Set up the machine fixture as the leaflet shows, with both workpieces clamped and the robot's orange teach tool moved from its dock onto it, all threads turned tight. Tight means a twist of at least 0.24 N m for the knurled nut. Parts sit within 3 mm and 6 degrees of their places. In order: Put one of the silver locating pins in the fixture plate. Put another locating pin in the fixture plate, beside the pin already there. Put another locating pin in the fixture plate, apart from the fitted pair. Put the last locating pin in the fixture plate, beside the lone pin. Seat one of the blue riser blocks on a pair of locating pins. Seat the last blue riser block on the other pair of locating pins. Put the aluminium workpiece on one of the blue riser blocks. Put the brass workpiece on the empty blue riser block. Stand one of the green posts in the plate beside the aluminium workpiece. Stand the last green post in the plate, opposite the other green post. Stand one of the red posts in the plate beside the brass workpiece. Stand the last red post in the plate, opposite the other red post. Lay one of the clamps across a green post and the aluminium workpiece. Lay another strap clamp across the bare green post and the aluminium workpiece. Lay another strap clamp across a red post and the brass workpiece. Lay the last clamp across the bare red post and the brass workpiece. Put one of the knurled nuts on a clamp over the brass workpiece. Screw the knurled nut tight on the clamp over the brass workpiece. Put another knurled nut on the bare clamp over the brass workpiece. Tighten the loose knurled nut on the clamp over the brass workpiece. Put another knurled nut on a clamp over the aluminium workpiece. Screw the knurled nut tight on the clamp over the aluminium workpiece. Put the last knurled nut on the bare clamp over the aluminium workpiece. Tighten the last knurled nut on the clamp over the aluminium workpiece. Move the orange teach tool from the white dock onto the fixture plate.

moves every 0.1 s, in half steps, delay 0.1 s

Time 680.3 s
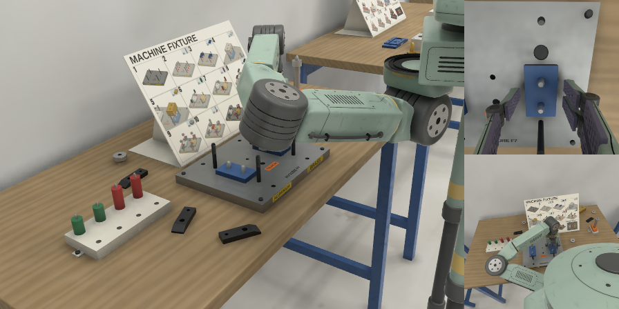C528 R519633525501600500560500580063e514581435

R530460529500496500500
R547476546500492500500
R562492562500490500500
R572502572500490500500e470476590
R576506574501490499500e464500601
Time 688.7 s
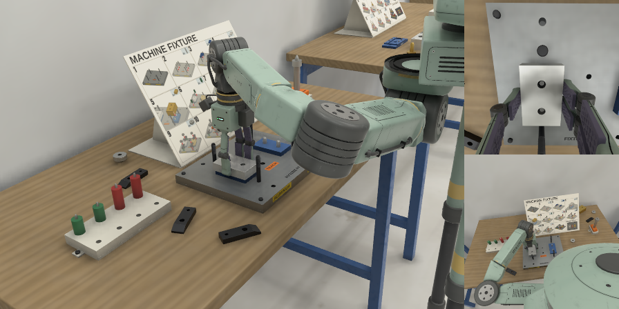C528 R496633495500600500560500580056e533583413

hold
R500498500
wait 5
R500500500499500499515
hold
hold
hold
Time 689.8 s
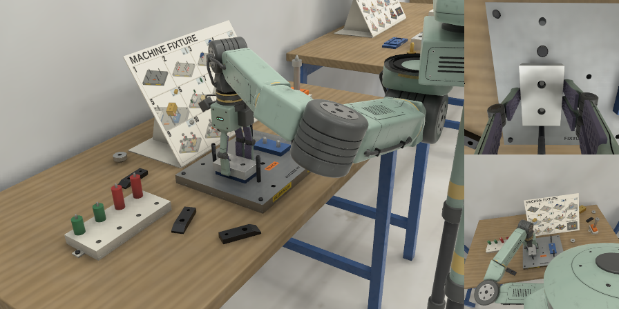C528 R496633495500600500560500580064e533582413

hold
hold
R500496500
R499488501
R499472501500502500500
R496454501500506500500
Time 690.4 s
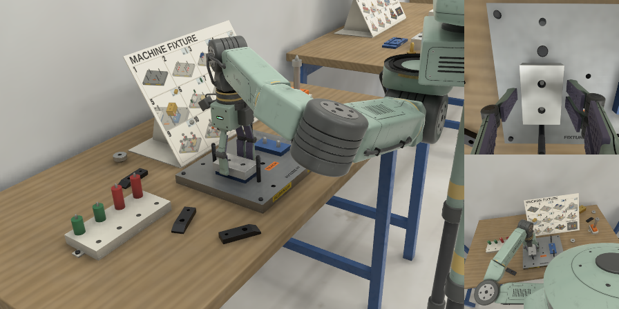C528 R496632495500600500560500580071e533582413

R487438501500516500507
R473430501500532500500
R462430503500546500500
R452432505500556500500e485462531
R450436506500560500500e485460534
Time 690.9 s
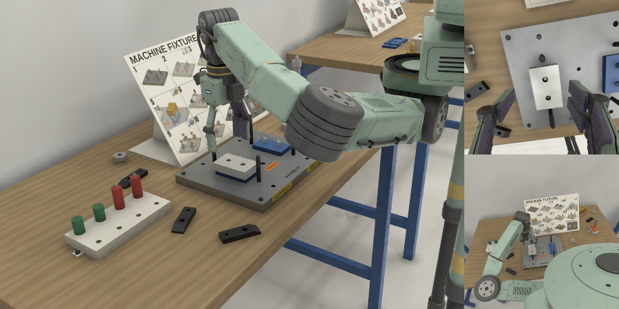C528 R491617495500600500575500566078e531577417

R452440505499556501500
R459450503500548500500
R466460502500540500500
R477472502499528501500
R486480503500518503500
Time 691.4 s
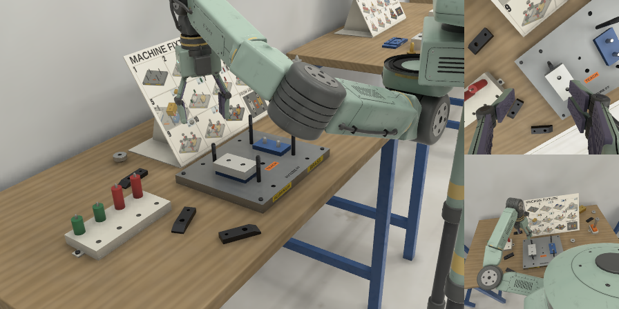C528 R480603496501600500597499525078e526572425

R493490501501510501500
R497496500500504500500
R497500500
hold
hold
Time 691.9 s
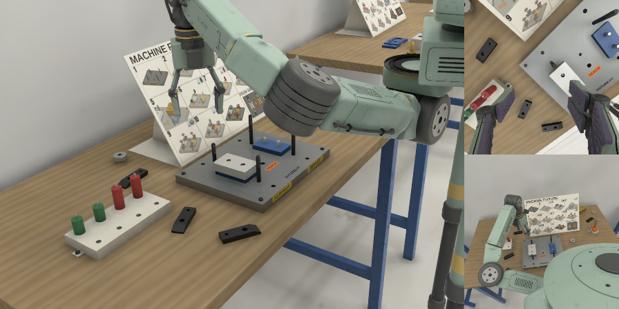C528 R478600497500600500599500516078e524571426

B500499500
B500496499
B500492497
R501500501 B499488494
B499484493
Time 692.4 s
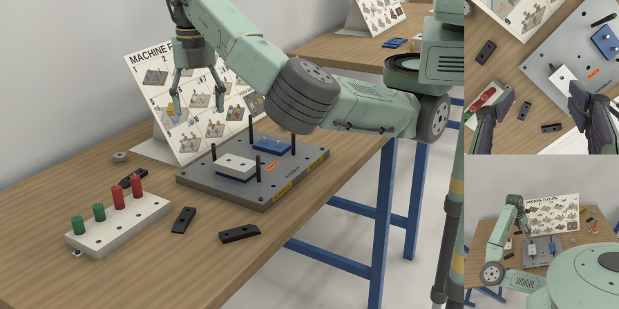C528 R479600499500600500599500516078e525571428

B499479491
B499475490
B498472488
B498469487
B498465486
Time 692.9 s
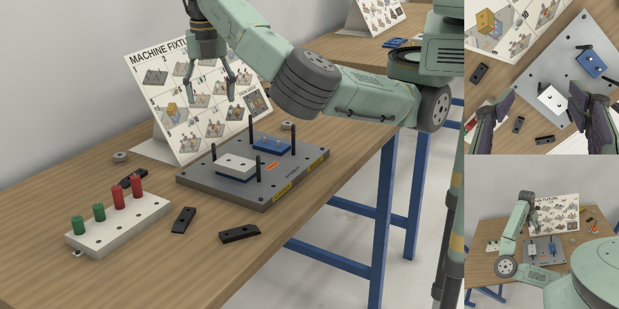C528 R485600516500600500599500512078e528571442

B498463485
B498460483
B497459482
B497457482
B497455481
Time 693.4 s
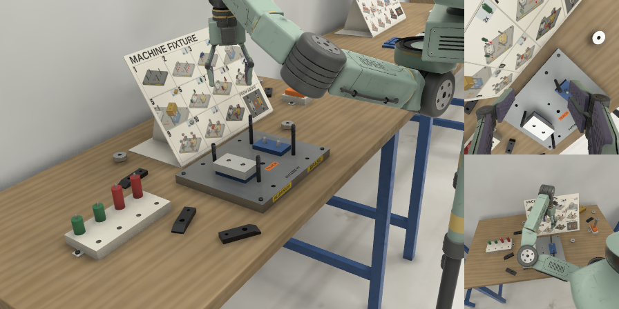C528 R497600544500600500600500506078e535571467

B498454481
B497453481
B497453481
B497455481
B497455481
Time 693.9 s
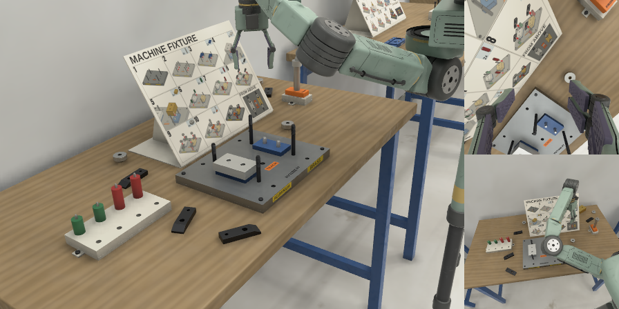C528 R513600576500600500600500499078e545571496

B497455481
B498458482
B498459483
B498461484
B498463485
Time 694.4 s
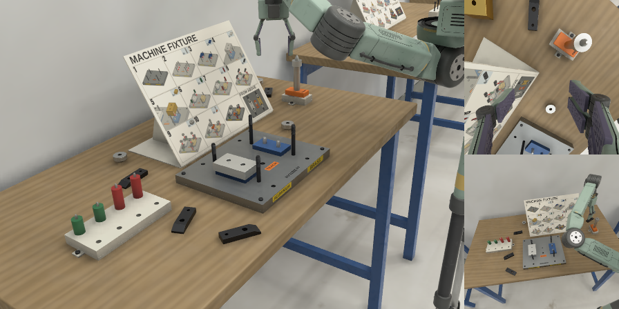C528 R529600604500600500600500493078e557571523

B498467486
B498470487
B498474489
B499477490
B499481492
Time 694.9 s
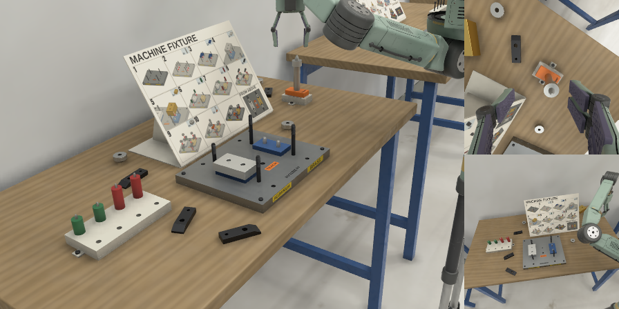C528 R542600624500600500599500488078e567571543

B499485494
B499489496
B500494497
hold
hold
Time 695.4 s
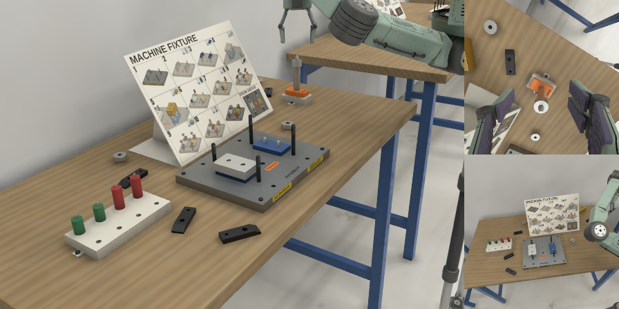C528 R548600631500600500599500486078e571571551

hold
hold
hold
R491504503
R481508507
R461514515
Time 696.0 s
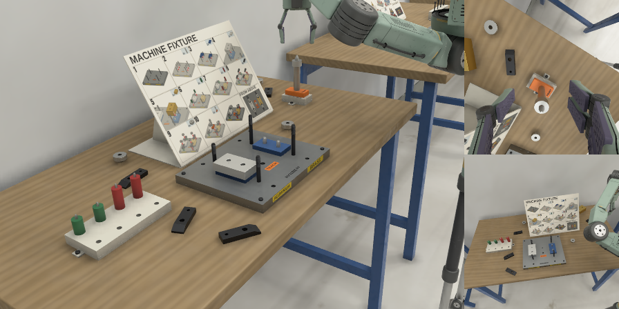C528 R547600631500600500599500486078e571571551

R443520519
R423530527
R410536531
R400538535
R396538536
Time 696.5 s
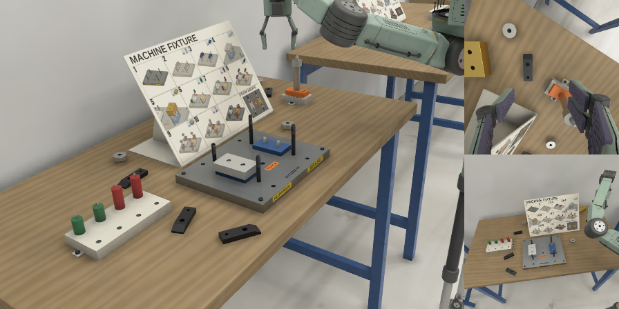C528 R531606637501600500599499486078e567575560

R396538536
R397540534
R402538533
R409536532
R424530525
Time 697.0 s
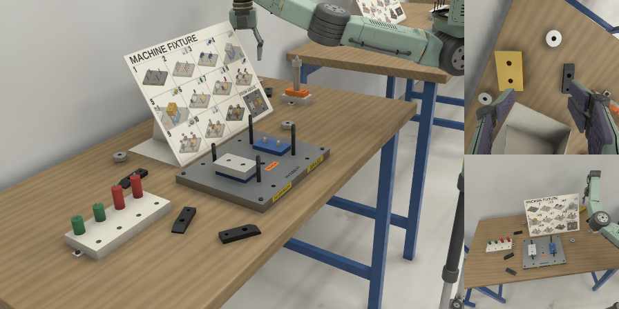C528 R505616646502600500599498486078e562579582

R442528520
R460520513
R477512508
R489506503500502503500
R496502501
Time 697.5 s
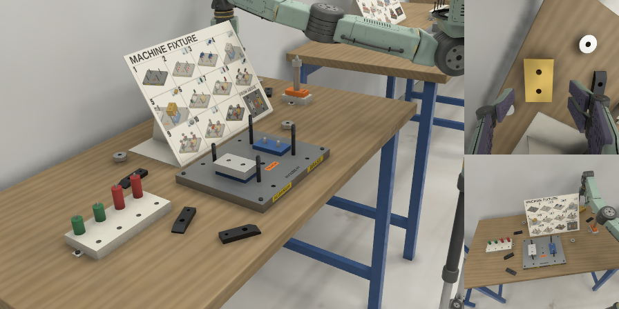C528 R491622651501600500599499486078e562582600

hold
hold
hold
hold
R500506500
R499514501
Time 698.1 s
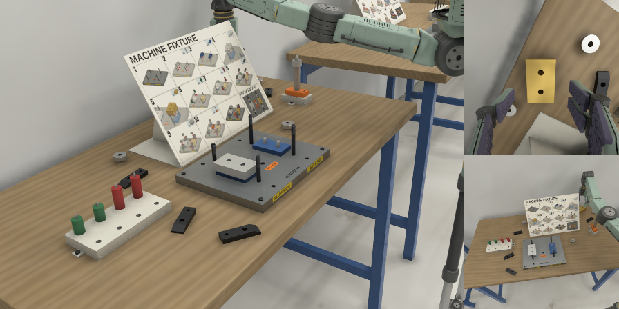C528 R491622651500600500599500486078e562582600

R497530500
R497544500500498500500
R499554499
R499556501
R499552501
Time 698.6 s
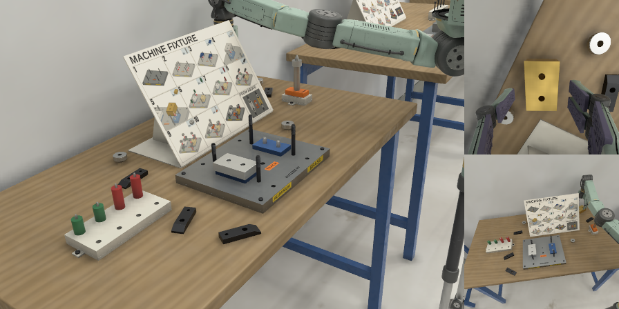C528 R490631651500600500599500486078e561587597

R500540500500500500460
R500526500500500500460
R500518500500500500460
R500508500501500501460
R500502500500500500460
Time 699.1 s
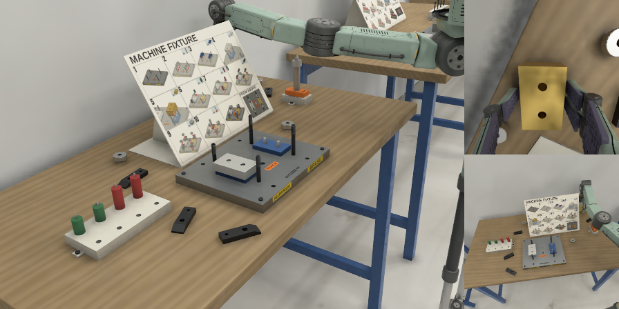C528 R490640651500600499599500487063e560591595

R499500499500500500460
R499500499500500500490
R499500499500500500490
R500498500500500500490
R500490500
R503478497
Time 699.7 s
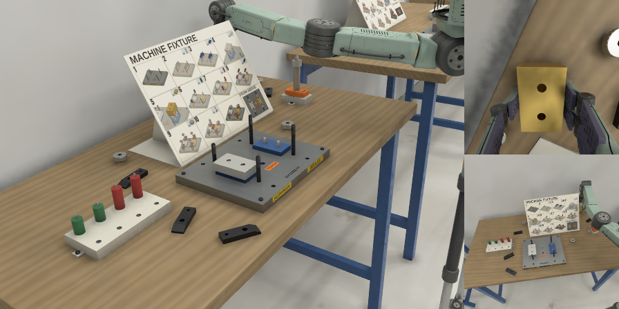C528 R491641651500600500599500486056e560592594

R509454495500498500500
R519428491501496501500
R536414482501494501500
R550406474500492500500
R559410469500490500500
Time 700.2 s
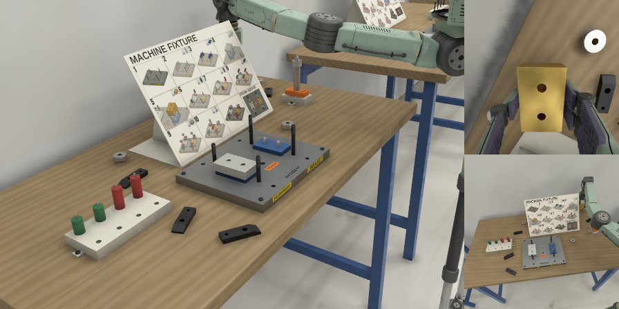C528 R495629648500600500599500490056e560586589

R560418467501490499500
R563426465501490499500
R563428465501490499500
R565430458499486499500
R562434452499482499500
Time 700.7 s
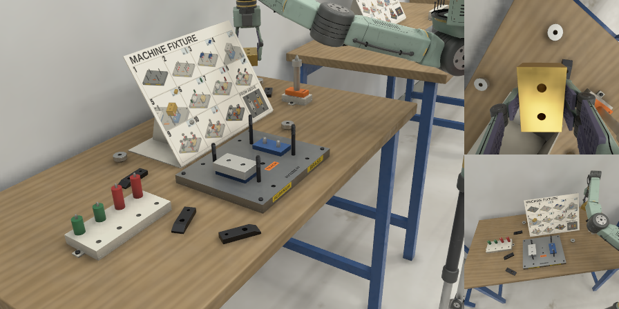C528 R511611640499600500600501499056e563577572

R558444442500476500500
R555450433501472499500e527484427
R553456428501472499500
R550460425500470497500
R544466422499470499500
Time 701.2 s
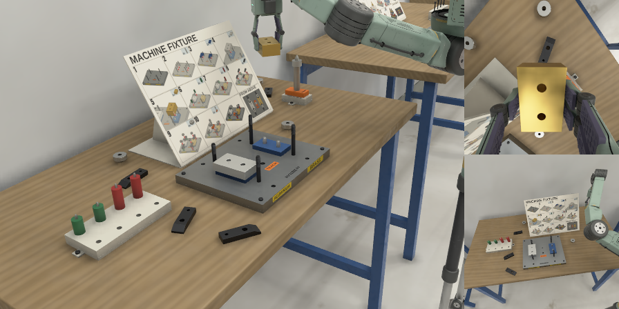C528 R525601623499600500598500522056e570572554

R537472417500470500500
R527480410500470500500
R519488407501470499500
R512494408501472499500e552490436
R506496405500472500500e562480438
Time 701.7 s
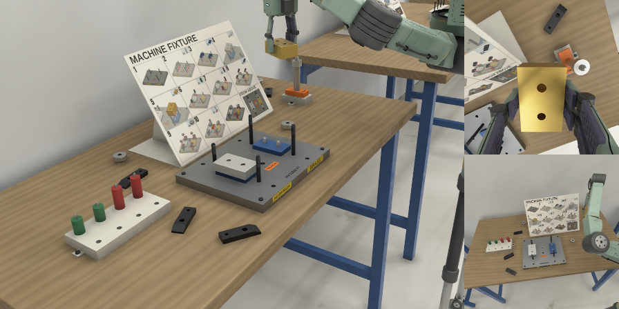C528 R533598601500600500588500547056e581570535

R505496407499472499500e559484446
R505496407499474499500e551498452
R501498405500476500500e548506454
R495498405500478500500e543508459
R488500409500482500500e533510468
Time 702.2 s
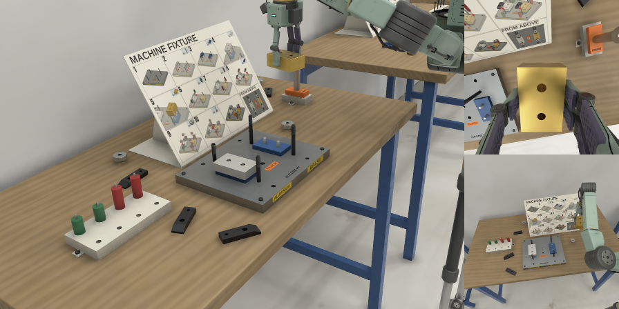C528 R533600577500600500575500566056e595569520

R481500408499486499500e527512474
R477502409500490500500e525510479
R474500409500490500500e520508483
R475502410499490501500e517504486
R475502413499492501500e521484493
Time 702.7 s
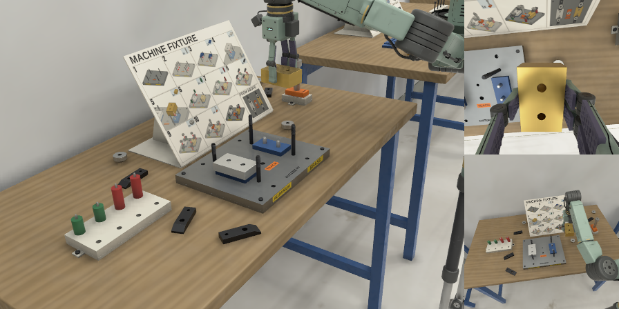C528 R527602553500600501567499574056e601573513

R474502412499492501500e517482498
R474502412500492500500e507496499
R475512416500492500500e502510496
R478528425499492501500e502516493
R484548449e505526487
